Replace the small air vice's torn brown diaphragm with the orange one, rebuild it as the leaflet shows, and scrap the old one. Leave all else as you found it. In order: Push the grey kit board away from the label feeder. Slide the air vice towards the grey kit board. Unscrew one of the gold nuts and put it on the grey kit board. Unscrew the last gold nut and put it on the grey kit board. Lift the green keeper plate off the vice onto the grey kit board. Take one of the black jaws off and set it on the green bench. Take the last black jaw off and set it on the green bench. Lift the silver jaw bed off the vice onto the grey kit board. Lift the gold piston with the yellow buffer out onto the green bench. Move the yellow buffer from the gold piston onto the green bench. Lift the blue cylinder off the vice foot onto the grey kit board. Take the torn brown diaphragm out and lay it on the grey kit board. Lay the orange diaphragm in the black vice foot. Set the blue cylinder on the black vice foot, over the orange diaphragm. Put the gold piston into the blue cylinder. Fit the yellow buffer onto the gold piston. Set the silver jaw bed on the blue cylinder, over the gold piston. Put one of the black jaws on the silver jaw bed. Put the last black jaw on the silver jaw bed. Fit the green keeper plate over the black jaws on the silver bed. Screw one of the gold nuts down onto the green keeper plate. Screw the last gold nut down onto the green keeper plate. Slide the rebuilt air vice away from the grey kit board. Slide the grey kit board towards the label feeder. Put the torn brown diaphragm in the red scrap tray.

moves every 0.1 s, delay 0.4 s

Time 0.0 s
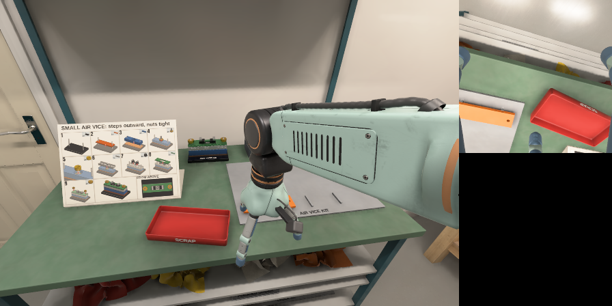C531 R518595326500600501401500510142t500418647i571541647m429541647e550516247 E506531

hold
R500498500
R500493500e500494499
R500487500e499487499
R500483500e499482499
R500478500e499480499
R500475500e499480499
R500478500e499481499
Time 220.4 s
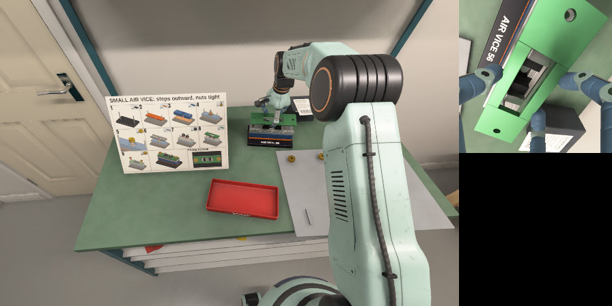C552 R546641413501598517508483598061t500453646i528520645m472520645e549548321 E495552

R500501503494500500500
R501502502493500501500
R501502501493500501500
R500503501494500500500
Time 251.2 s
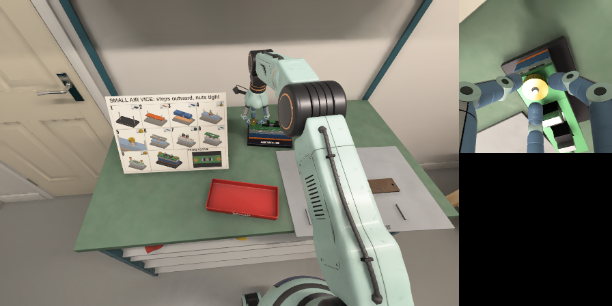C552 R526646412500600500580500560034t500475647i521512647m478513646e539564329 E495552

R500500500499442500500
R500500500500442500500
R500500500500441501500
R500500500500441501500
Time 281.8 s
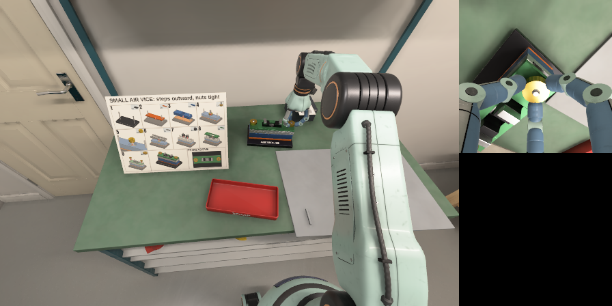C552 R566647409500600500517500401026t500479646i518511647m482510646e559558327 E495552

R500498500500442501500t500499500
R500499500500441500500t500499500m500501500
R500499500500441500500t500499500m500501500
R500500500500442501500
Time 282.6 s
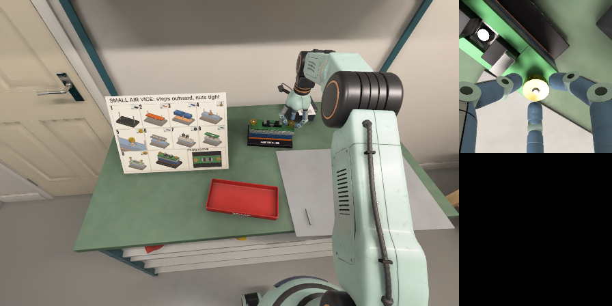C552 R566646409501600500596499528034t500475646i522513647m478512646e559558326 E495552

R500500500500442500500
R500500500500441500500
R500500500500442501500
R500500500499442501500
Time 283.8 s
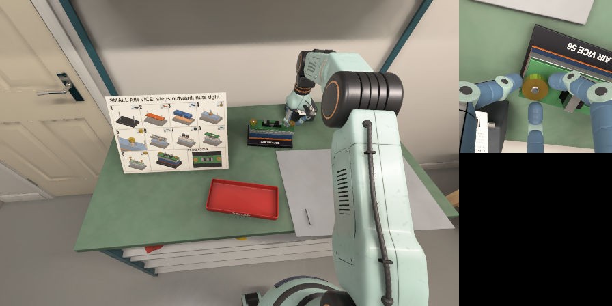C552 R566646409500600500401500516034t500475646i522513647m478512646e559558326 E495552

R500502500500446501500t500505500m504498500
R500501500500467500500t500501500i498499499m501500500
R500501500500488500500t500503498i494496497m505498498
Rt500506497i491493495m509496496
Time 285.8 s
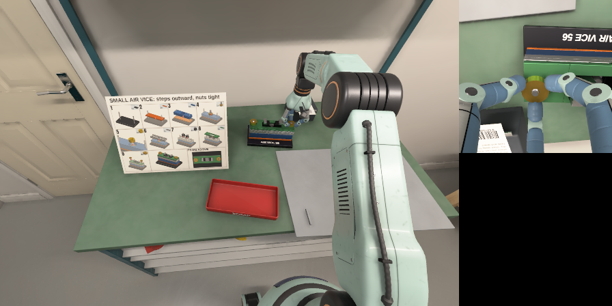C552 R566647409500600500422500563024t500480646i518510646m483510646e559558327 E495552

R499500500500558499500t500506498i490496496m507495497
R500500500500558499500t500507497i490495495m509494495
R500500500500559499500t500508497m510494495
R500500500500559499500
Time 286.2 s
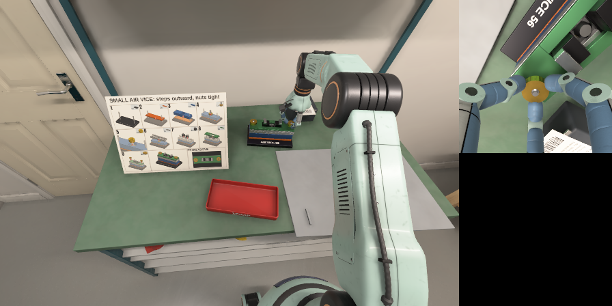C552 R566647409500600500501500600024t500479646i518510646m483510646e559558327 E495552

R500500500500559500500
R500500500500559500500
R500500500500558499500
R500500500500559499500
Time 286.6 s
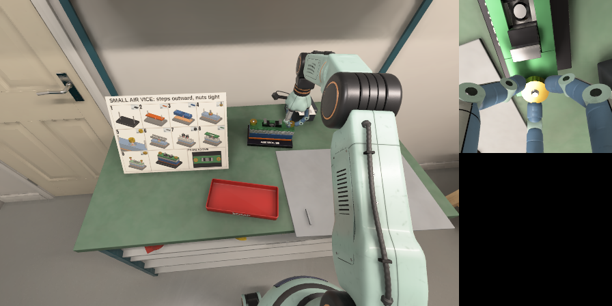C552 R566647409500600500579500562024t500480646i517510646m482509646e559558327 E495552

R500500500500559499500
R500500500500558499500
R500500500500559499500
R500500500500555499500t500505498i492495497m507495497
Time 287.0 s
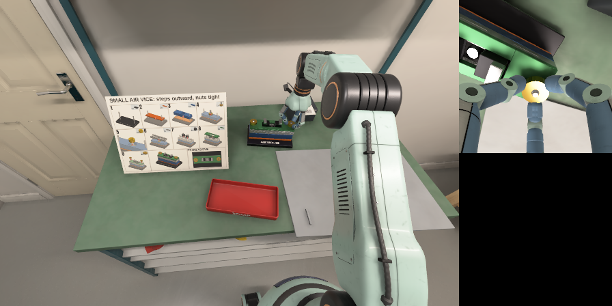C552 R566647409500600500597500477024t500480646i517510646m482510646e559559327 E495552

R500500500500534500500t500502499i497498499m503498499
R500500500500507500500t500499500i501501500m499501500
R500499500500477500500t500497500i502502500m497501500
R500498500500453500500t500497500i502502500m497501500
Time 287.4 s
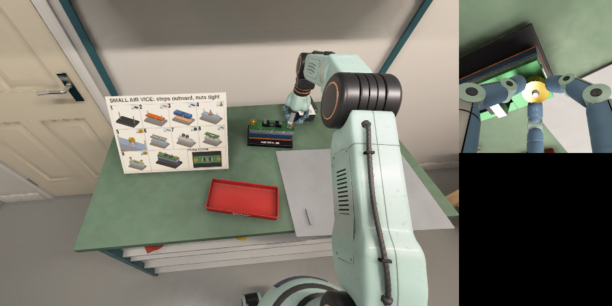C552 R566647409500600500543500410024t500480646i517510646m482510646e559558327 E495552

R500498500500444500500
R500498500500442501500i502500500m500501500
R500498500500441501500t500499500m500501500
R500499500500441501500m499501500
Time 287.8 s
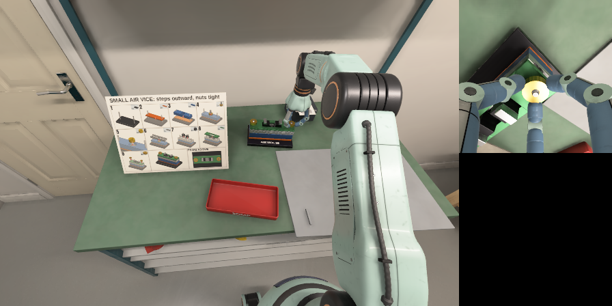C552 R566647409500600500530500405028t500478646i519512647m481511646e559558327 E495552

R500499500500442501500t500499500i501500500
R500500500500442501500
R500500500500441500500
R500500500500441500500
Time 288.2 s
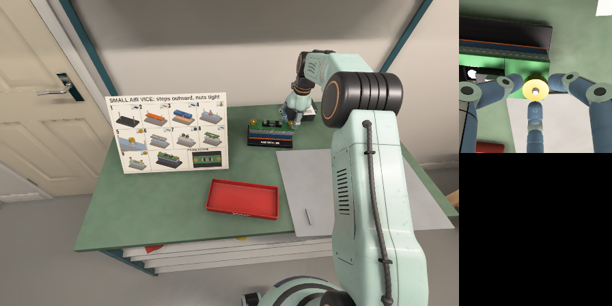C552 R566646409500600500593500463032t500476646i521512647m479512646e559558326 E495552

R500499500500441501500
R500500500500442501500
R500500500500442500500
R500500500500442500500
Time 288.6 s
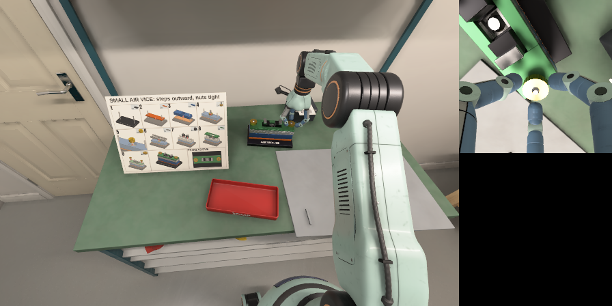C552 R566646409500600500587500548034t500475646i522512647m478512646e559558326 E495552

R500500500499441501500
R500500500499441501500
R500500500500442500500
R500500500501442500500
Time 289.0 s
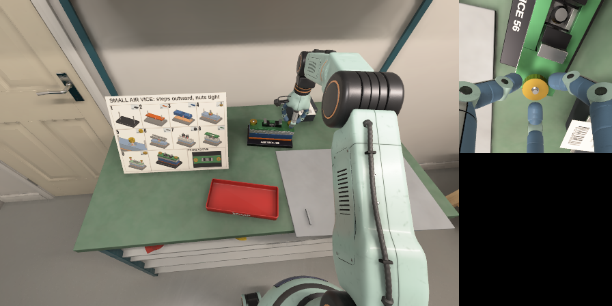C552 R566646409500600500516500599034t500475646i522512647m478512646e559557326 E495552

R500500500500441501500
R500500500499442501500
R500501500500442500500
R500501500501441500500
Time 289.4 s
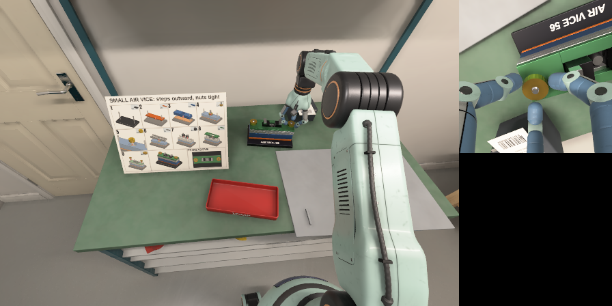C552 R566646409500600500433500574034t500475646i522512647m478512646e559558326 E495552

R500501500500442501500
R500502500500442501500t500504500i495497500m504498500
R500502500500441500500
R500502500500445500500t500504501i495497500
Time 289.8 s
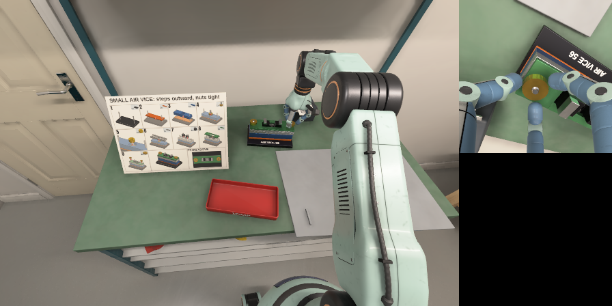C552 R566646409500600500400500494034t500475646i522512647m478512646e559558326 E495552

R500501500500466500500t500504500i499500499m500501500
R500501500500488500500t500501500i497498499m501500500
Rt500504498i493495497m506498498
Rt500507497i489492495m510495496
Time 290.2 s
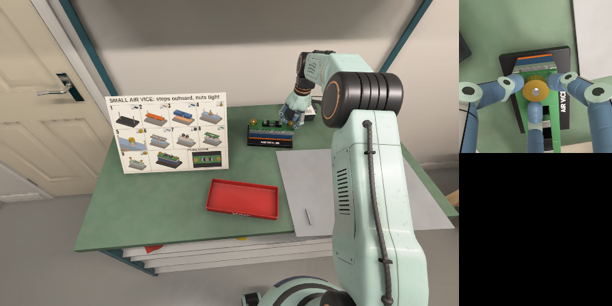C552 R566647409500600500442500419028t500478646i519511647m480510646e559558327 E495552

R499501500500504500500t500510495i486491493m514493494
R499500500500523500500t500512494i484490491m515492492
R500500501500543499500t500510495i486492493m512494494
R500501501500552499500
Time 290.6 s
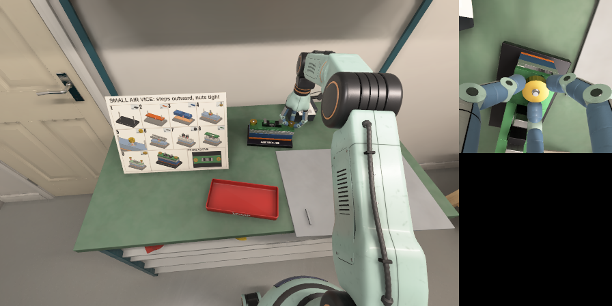C552 R566647409500600500470500405026t500479647i518511647m481510646e559558327 E495552

R500501500500554499500i484492492m511491494
R500500500500554499500t500512495i482492491m513490493
R500500500500554499500t500513494i480491490m515489492
R500500500500554500500t500514494i480490489m516489491
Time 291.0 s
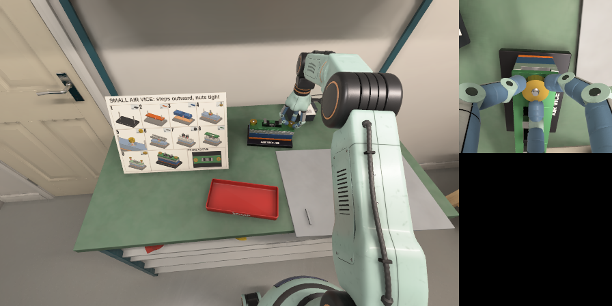C552 R566647409500600500440500420024t500480646i518509647m484511646e559558327 E495552

R500500500500553500500t500514493
R500500500500553499500
R500500500500553499500
R500500500500553500500
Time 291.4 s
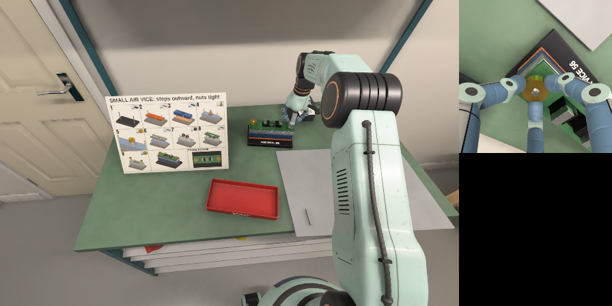C552 R566647409500600500400500491024t500480646i517509647m483509646e559558327 E495552

R500500500500554500500
R500500500500554499500t500512495i484493492m514491493
R500501500500553499500t500510496i486495493m511492494
R500501500500553499500
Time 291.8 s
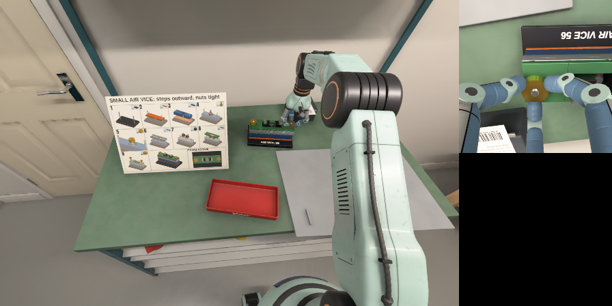C552 R566647409500600500425500566023t500480646i517509646m483509646e559558327 E495552

R500500500499550499500t500508496i489495495m509494495
R500500500500531500500t500503499i496498499m504498499
Rt500499500i501500500m500501500
R500502500500502500500t500497500i503501500m498502500
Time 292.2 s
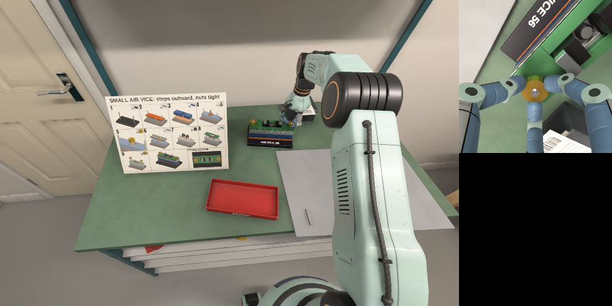C552 R566647409500600500497500600024t500480646i517510646m482509646e559558327 E495552

R500504500t500501500i497498499m502500500
Rt500506498i491495496m508496497
R500501500t500508497i489494495m510495496
Rt500509497i488493495m511494495
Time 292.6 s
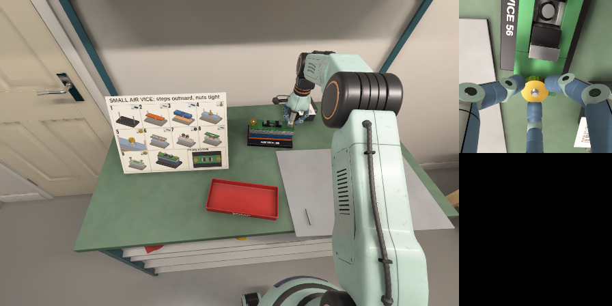C552 R566647409500600500543500590026t500479646i518510647m481510646e559558327 E495552

R500501500500502500500t500509496i487492494m513493494
R500501500500511500500t500510496i486492493m514493493
R500500500500520500500
R500500500500524500500m513492494
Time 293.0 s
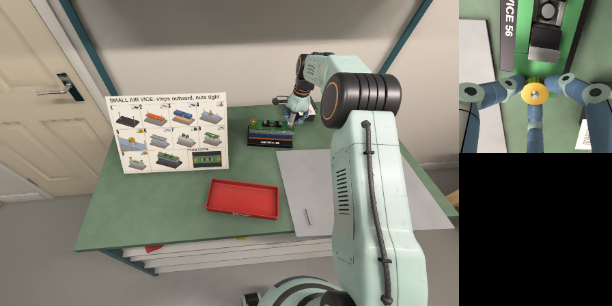C552 R566648409500600500544500590025t500479646i517510646m482510646e559559327 E495552

R500500500500525500500
R500500500500525499500
R500500500500525499500
R499501500500525500500
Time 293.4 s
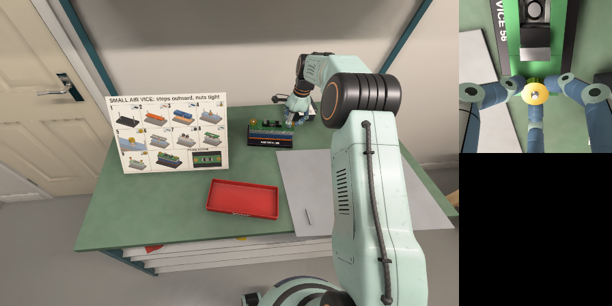C552 R566648409500600500561500579024t500480646i517509646m483510646e559559327 E495552

R500501500500525500500
R500500500500525500500t500510496i484493493m513491493
R499500500500525500500i485494493m512491494
R499500500500524500500
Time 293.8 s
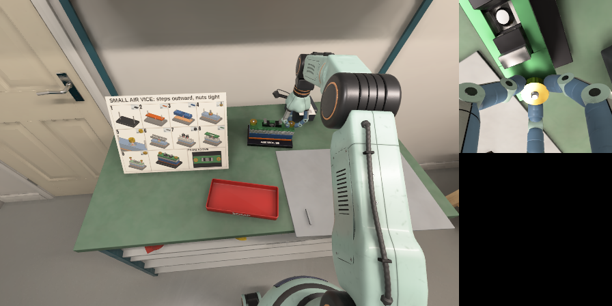C552 R566648409500600500587500550024t500480646i517509646m483510646e559559327 E495552

R500500500500525500500i483493492m513490493
R500500500500525500500t500511495i481492490m515488491
R500501500500525499500t500513494i479492489m516487490
R499500500500525499500t500514494i478492489m516486490
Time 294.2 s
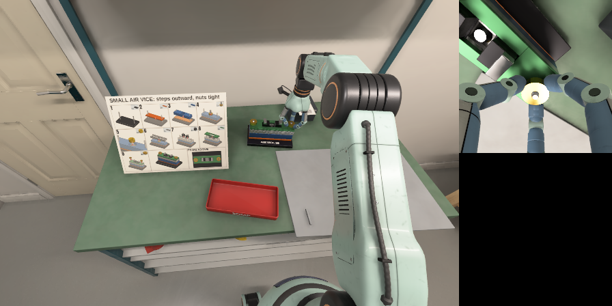C552 R566648409500600500599500514024t500480646i517509646m483511646e559559327 E495552

R499500500500525500500
R500500500500525500500m515485490
R500500500500526500500
R500500501500526500500i476495489m514484490
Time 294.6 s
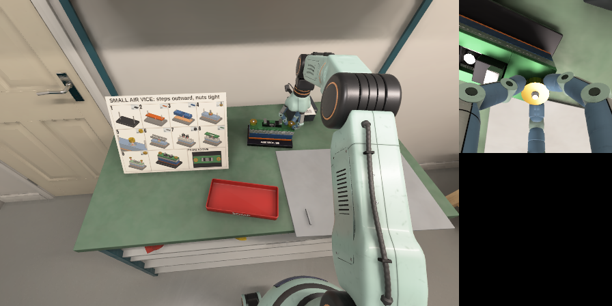C552 R566648409500600500597500476024t500480646i518508646m484511646e559559327 E495552

R500500500500525500500m513482490
R499500500500525500500i476499489m513480490
R499500499500524500500i476501489m512478489
R499500499500516500500i475503489m511476489
